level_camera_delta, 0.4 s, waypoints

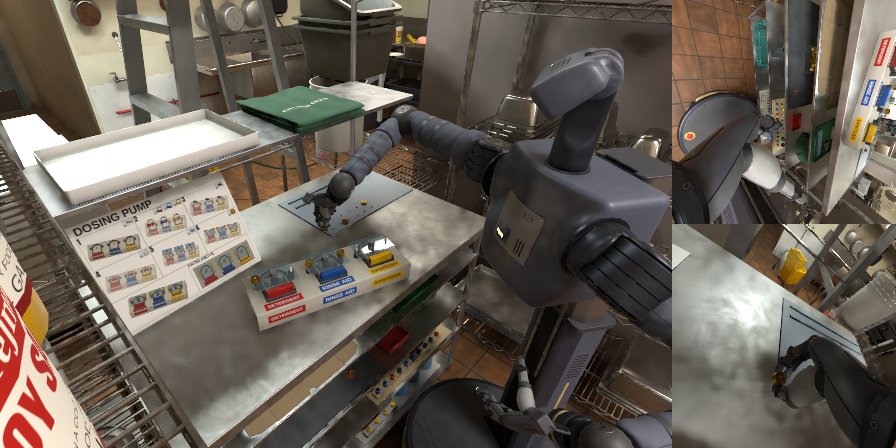R -50 719 1072, 0 100 1, -45 -1 89, 14, tips 15 32 124, 24 60 125, 6 60 125, -10 40 59, -21 40 53. L 334 719 492, -4 5 100, 51 -86 7, 96, tips 15 12 123, 21 -106 124, 4 -106 125, -13 -107 122, -28 -104 102. Base. Camera 771, -1 56 83, 100 1 0

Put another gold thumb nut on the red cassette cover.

R472470408499502500487t501513496i499494499m501495498r499502497l500501498 L499500499500501501500 B500500500
